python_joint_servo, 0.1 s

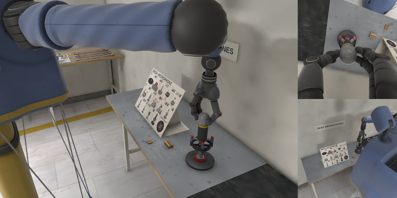R joints 103 69 -116 111 -75 0 39, 640 -504 248, 0 2 -100, -4 100 2, 39, tips 0 -31 176, 15 30 177, -15 30 178. Torso joints 873. Base. Camera -54 -1106 797, 49 74 -45, 82 -57 -3
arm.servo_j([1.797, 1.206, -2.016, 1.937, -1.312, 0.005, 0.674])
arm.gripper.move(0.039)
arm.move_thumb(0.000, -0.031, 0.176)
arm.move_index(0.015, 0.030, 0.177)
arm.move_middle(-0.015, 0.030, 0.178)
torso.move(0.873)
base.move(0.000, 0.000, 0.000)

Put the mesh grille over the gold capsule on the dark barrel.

arm.servo_j([1.789, 1.215, -2.005, 1.944, -1.310, -0.005, 1.100])
arm.gripper.move(0.024)
arm.move_thumb(0.000, -0.021, 0.173)
arm.move_index(0.015, 0.023, 0.176)
arm.move_middle(-0.015, 0.022, 0.176)
